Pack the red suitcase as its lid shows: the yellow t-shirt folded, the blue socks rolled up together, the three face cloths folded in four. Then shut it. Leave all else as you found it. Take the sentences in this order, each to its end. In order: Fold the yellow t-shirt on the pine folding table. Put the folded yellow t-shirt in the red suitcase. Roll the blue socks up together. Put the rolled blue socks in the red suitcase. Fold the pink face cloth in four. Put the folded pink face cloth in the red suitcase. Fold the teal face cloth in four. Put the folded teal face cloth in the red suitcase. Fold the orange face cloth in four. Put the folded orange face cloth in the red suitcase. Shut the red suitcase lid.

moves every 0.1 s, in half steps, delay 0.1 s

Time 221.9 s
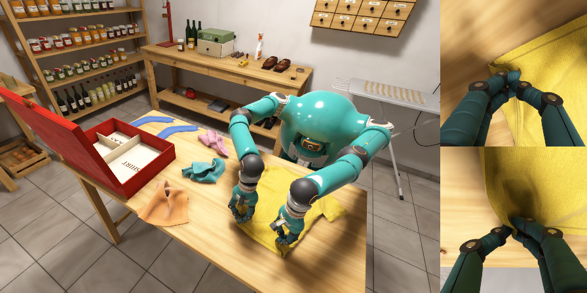C538 R528667359493599488591501459000t500491646i512504646m488504648e528612441 L563664340498600496454503589000t500500643i512501646m488505644e623615388

L501494498e489494515
Le496498505
hold
hold
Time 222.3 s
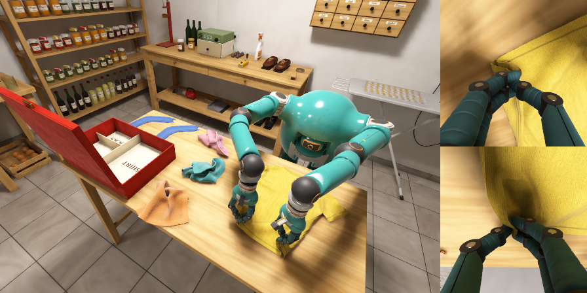C538 R528667359493599488591501459000t500491646i512504646m488504648e528612441 L564663340498600496454503589000t500500643i512502645m488505644e621614391

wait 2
L502498496500498500500
L503496493499494502500e513500486
L505494489499490502500e519498478
L508496488499490502500e521498479
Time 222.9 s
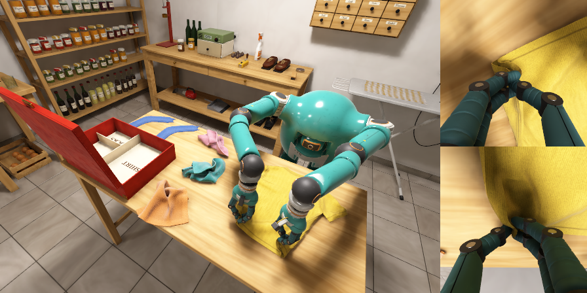C538 R528667359493599488591501459000t500491646i512504646m488504648e528612441 L564663339497600495452503588000t500500643i512502645m488505644e622614390

R499500497498502499500 L509496486499490502500e521500483
Re499496502 L510496487499490502500e521502483
L510496487499490502500
R500498500499500502500 L510494489498488504500
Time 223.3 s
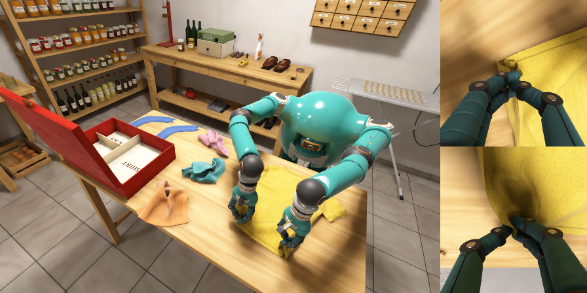C538 R528668359494599488591501458000t500491646i512504646m488504648e528612441 L566662337497600494446503584000t500500643i512502645m488505644e626614386

R499506502 L510502489497488501500
L510498487497490501500
R498500499 L510500489499490502500
L511500490498490504500
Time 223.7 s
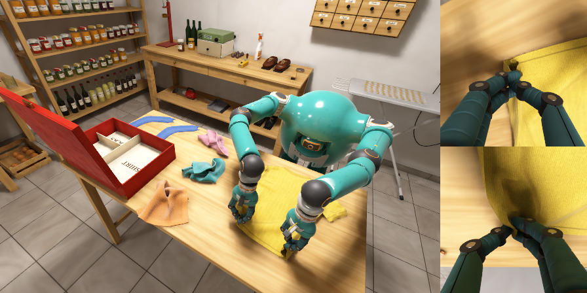C538 R528668359493599488591501458000t500491646i512504646m488504648e528612441 L568661334496600492439504579000t500500643i512502645m488505644e630614382

R499500497 L513502491498490504500
R499502497500502500500 L514502489499488502500
L511502490499488502500
R497502501500502500500 L511504490499490502500
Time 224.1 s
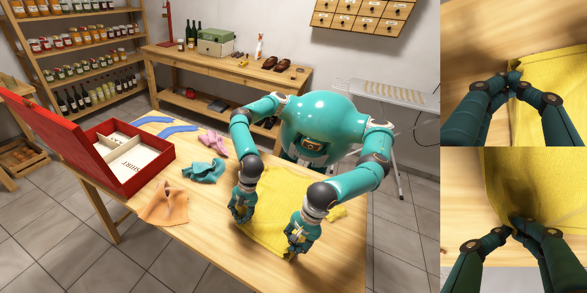C538 R528668359493599488590501457000t500491646i512504646m488504648e528612441 L570661332494599490433503574000t500500643i512502645m488505644e635614378

R497502501500502500500 L514508489499490502500
R498502499 L514508489499488502500
R498502499500502500500 L513508491499488502500
R498502499 L514508489499490502500
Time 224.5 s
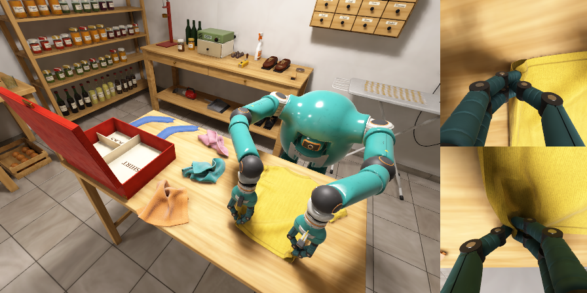C538 R527668359493599488590501456000t500491646i512504646m488504648e528612441 L573663329494599489427503568000t500500643i512502645m488505644e639616376

R498502499498502499500 L514508489499490502500
R498502499498502499500 L513508491501490503500
R496502500500504500500 L514508489501488503500
R496502498500504500500 L513508491499490502500
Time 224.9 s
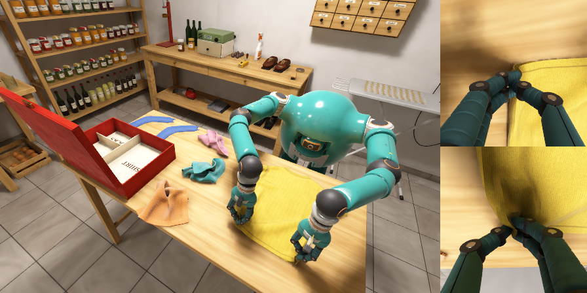C538 R527669359493599487589500455000t500491646i512504646m488504648e528612441 L576664327493599488422502562000t500500643i512502645m488505644e643617373

R498502499500504500500 L515510492499490502500
R497502501500504500500 L516510490502488501500
R496502500500504500500 L516510490502488501500
R496504500501504498500 L515510492502490501500
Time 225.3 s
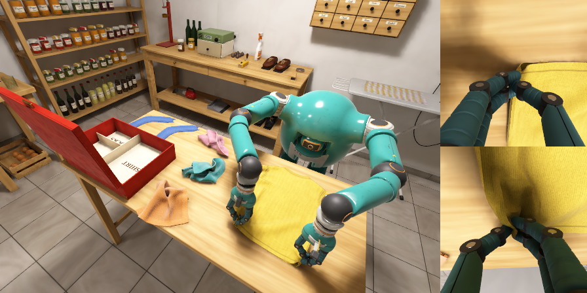C538 R526669359493599487588500452000t500491646i512504646m488504648e528613441 L580667325493599488416501554000t500500643i512502645m488505644e647618371

R496502498501504498500 L514508493500492500500
R498502499 L508506497500494500500
L504504500t500505503i500494502m500491503
L503502499
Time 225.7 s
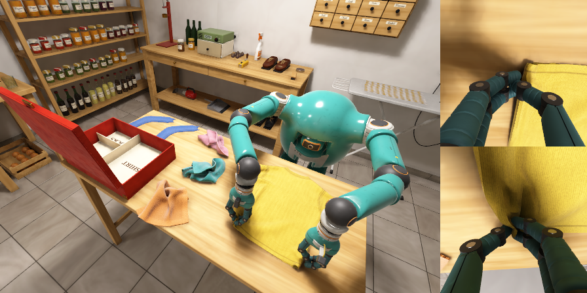C538 R525670359493599488587500450000t500491646i512504646m488504648e528613440 L582668323493599488413500550000t500501643i512502645m488504644e649619370

Lt500504502i500495501
Lm500495502
Lt500504501i500498500m500495502
hold
Lt500505501m500494502
hold
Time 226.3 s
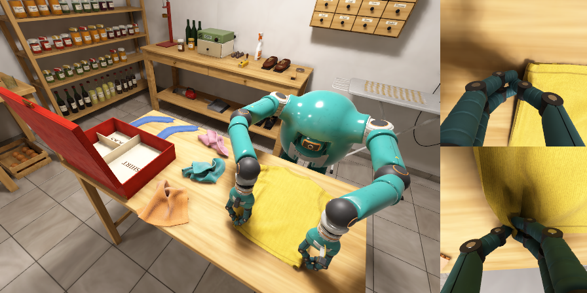C538 R525670359493599488587500450000t500491646i512504646m488504648e528613440 L582668323493599488413500550000t500502643i512498646m488501644e649619370

Lt500504501
Lt500504501
Li500498500
Lt500504500m500494502
hold
R496500500 L499496502t500508501i500494501m500489503
R489500504 L499490502t500518503i500484503m500480505
R484500506 L498486504t500525503i500480502m500477504
R481502509 L496484505t500520502i500482501m500478502
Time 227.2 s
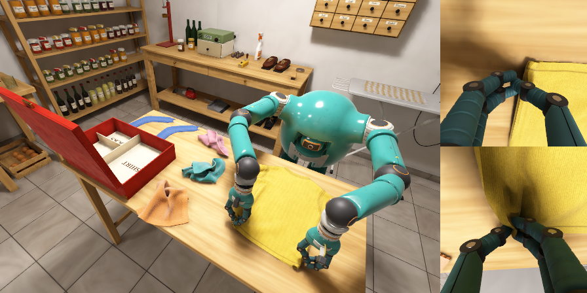C538 R524670359493599488587500450000t500491646i512504646m488504648e528613440 L582667324493599488413500550000t500508643i512493646m488495645e649619370

R481502509 L493486506t500510501m500488500
R480504510 L493488506t500502500i500495500m500494500
R480504510 L490492507m500499500
R480504510499500502500 L489494506t500499500
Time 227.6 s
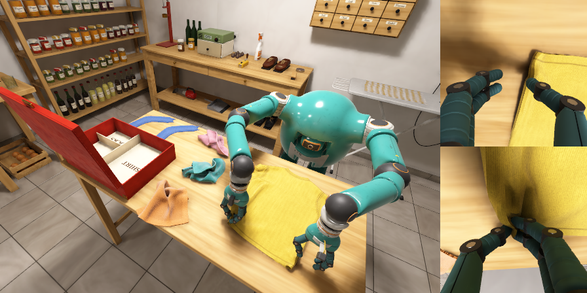C538 R520670361493599488587500450000t500491646i512504646m488504648e526614442 L581664325493599488413500550035t500527645i512476647m488475647e648617371

R481504509 L486496507i500501500m500501500
R482506509 L486496507499500502500t500499501
R485506508 L486496507m500501499
R488504508 L489498506t500499500
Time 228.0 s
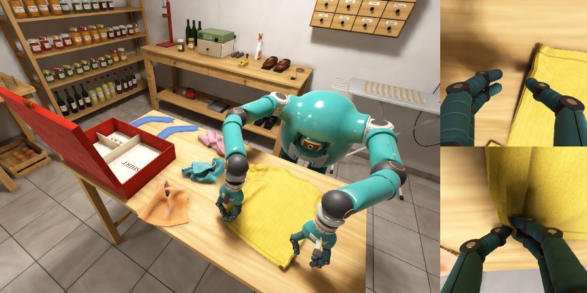C538 R516671363493599488587500450000t500491646i512504646m488504648e523614445 L578663326493599488413500550034t500526645i512476647m488475647e645616372

L492500503t500499500m500501500
Lt500499500i500501499m500501500
Lt500499500
hold
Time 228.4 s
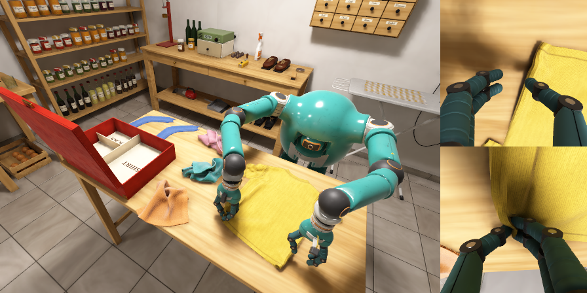C538 R514672364493599488587500450000t500491646i512504646m488504648e522614446 L576663327493599488413500550031t500525646i512477647m488476647e644616373

hold
Rt500522487i500486492m500483490
Rt500503495i500503497m500502496
Rt500487499i500518500m500518499
Rt500482500i500521501m500521499
Rt500482501i500518501m500519500
